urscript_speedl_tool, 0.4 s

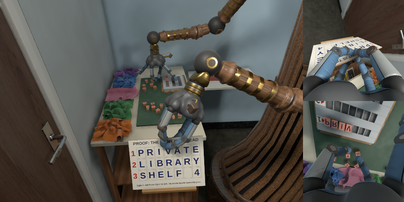R -11 613 1211, 2 100 1, -51 2 -86, 27, tips 0 -23 179, 146 0 157, 1 23 178, -144 0 159. L 11 456 433, -50 76 -41, -61 -65 -46, 4, tips 0 12 176, 11 0 175, 0 -12 176, -11 -1 176. Base. Camera 1484, -5 55 83, 100 8 0

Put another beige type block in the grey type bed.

speedl(in_tool([-0.087, 0.115, 0.007, 0.00, -0.02, -1.86]), a=5) # right
rq_move(220) # right
set_thumb([0.000, 0.000, 0.000]) # right
set_index([0.000, 0.000, 0.000]) # right
set_middle([0.000, 0.000, 0.000]) # right
set_ring([0.000, 0.000, 0.000]) # right
speedl(in_tool([0.000, 0.000, 0.000, 0.00, 0.00, 0.00]), a=5) # left
rq_move(255) # left
set_thumb([0.000, 0.000, 0.000]) # left
set_index([0.000, 0.000, 0.000]) # left
set_middle([0.000, 0.000, 0.000]) # left
set_ring([0.000, 0.000, 0.000]) # left
set_base([0.000, 0.000, 0.000])
